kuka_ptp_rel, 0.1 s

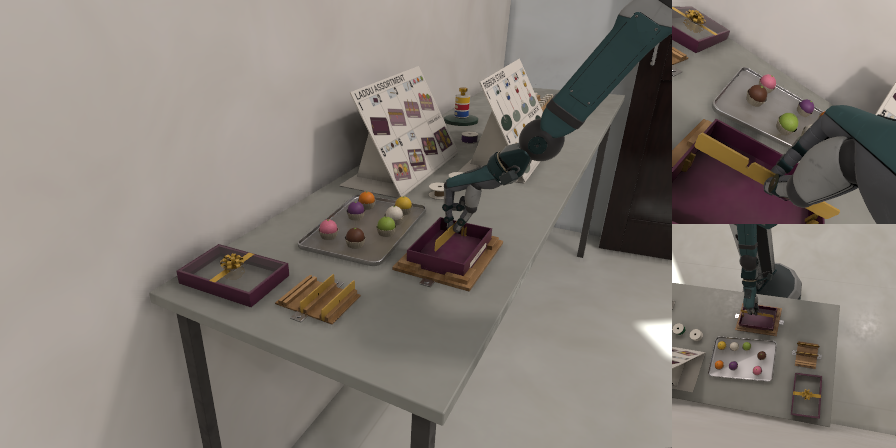R joints 63 39 109 -12 14, 351 -528 73, 19 -5 -98, 26 -96 10, 0, tips 15 39 125, 17 52 125, 6 45 65. Torso joints 643. Base. Camera 1067 141 548, -49 -75 -44, -83 55 -3

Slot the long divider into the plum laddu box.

PTP_REL {A1 0.01, A2 0.05, A3 -0.07, A4 0.04, A5 0.00}
